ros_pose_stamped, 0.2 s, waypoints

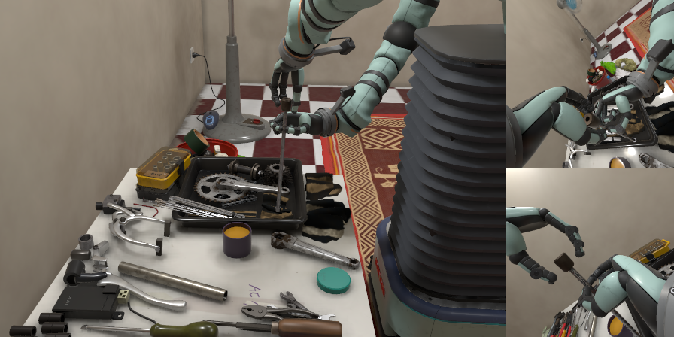R 492 80 604, 37 93 0, 93 -37 0, 0, tips 15 30 90, 16 45 92, 5 38 53. L 481 69 661, -2 1 -100, -49 87 2, 38, tips 13 -14 105, 17 -64 106, 3 -65 105. Camera 483 937 969, 7 -88 -46, -100 -8 0
right_pose: {position: {x: 0.4919, y: 0.0800, z: 0.6043}, orientation: {x: -0.586, y: -0.396, z: -0.586, w: 0.395}}
right_gripper: {position: 0.0000}
right_thumb: {thumb_x: 0.0153, thumb_y: 0.0299, thumb_z: 0.0898}
right_index: {index_x: 0.0158, index_y: 0.0445, index_z: 0.0917}
right_middle: {middle_x: 0.0054, middle_y: 0.0375, middle_z: 0.0525}
left_pose: {position: {x: 0.4813, y: 0.0691, z: 0.6606}, orientation: {x: 0.253, y: -0.967, z: -0.007, w: 0.007}}
left_gripper: {position: 0.0380}
left_thumb: {thumb_x: 0.0131, thumb_y: -0.0138, thumb_z: 0.1045}
left_index: {index_x: 0.0175, index_y: -0.0642, index_z: 0.1056}
left_middle: {middle_x: 0.0035, middle_y: -0.0647, middle_z: 0.1054}

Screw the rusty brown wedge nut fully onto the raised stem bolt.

right_pose: {position: {x: 0.4923, y: 0.0797, z: 0.6046}, orientation: {x: -0.586, y: -0.396, z: -0.586, w: 0.395}}
right_gripper: {position: 0.0003}
right_thumb: {thumb_x: 0.0168, thumb_y: 0.0393, thumb_z: 0.0852}
right_index: {index_x: 0.0178, index_y: 0.0365, index_z: 0.0867}
right_middle: {middle_x: 0.0054, middle_y: 0.0376, middle_z: 0.0525}
left_pose: {position: {x: 0.4843, y: 0.0696, z: 0.6611}, orientation: {x: 0.449, y: -0.894, z: -0.004, w: 0.001}}
left_thumb: {thumb_x: 0.0131, thumb_y: -0.0139, thumb_z: 0.1046}
left_index: {index_x: 0.0175, index_y: -0.0643, index_z: 0.1056}
left_middle: {middle_x: 0.0035, middle_y: -0.0647, middle_z: 0.1053}
